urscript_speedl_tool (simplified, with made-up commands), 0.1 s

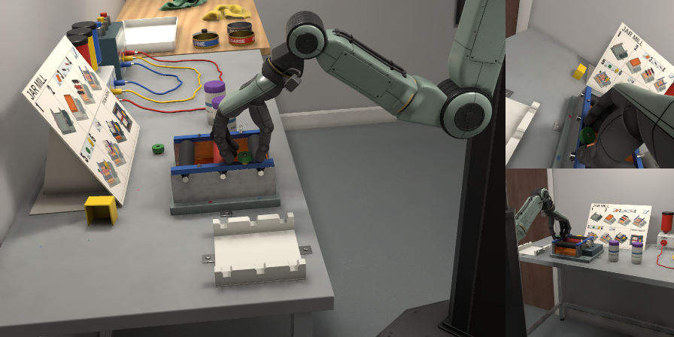R -45 530 1121, 1 100 0, -98 1 19, 39, tips 17 27 149, 28 85 150, 6 85 150, -16 85 145. Base. Camera 646, -2 45 89, 100 5 0

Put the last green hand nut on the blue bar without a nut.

speedl(in_tool([-0.014, 0.003, -0.091, 0.00, 0.00, 0.00]), a=5)
rq_move(164)
set_thumb([0.013, -0.021, -0.001])
set_index([-0.010, 0.024, -0.001])
set_middle([0.000, 0.023, 0.000])
set_ring([0.000, 0.028, 0.000])
set_base([0.000, 0.000, 0.00])
